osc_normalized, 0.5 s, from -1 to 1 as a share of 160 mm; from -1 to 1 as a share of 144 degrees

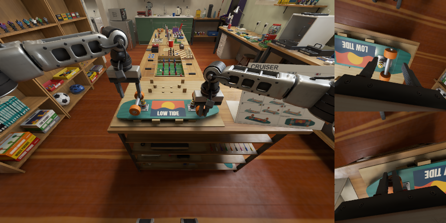R 491 -170 88, 0 -3 -100, 1 100 -3, 12. L 518 158 179, 0 0 -100, 1 100 0, 66. Base. Head 0 45. Camera 121 0 473, 71 0 -71, 0 -100 0

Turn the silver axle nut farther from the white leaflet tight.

[0.000, -0.015, 0.002, 0.136, -0.003, 0.001, 1.00, 0.000, 0.000, 0.000, 0.000, 0.000, 0.000, -0.20, 0.000, 0.000, 0.000, 0.000, 0.000]
